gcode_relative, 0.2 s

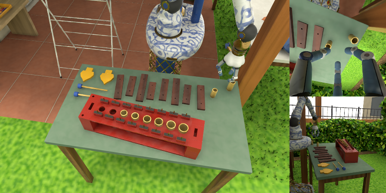R 322 323 148, 0 0 -100, 20 98 0, 43, tips 0 -30 146, 26 15 146, -26 15 146. Base. Camera 1091 16 901, -60 -9 -79, -15 99 0

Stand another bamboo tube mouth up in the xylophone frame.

G91 G1 X-22.0 Y35.4 Z-15.1 A-0.3 B-0.1 C-0.6 S43.4
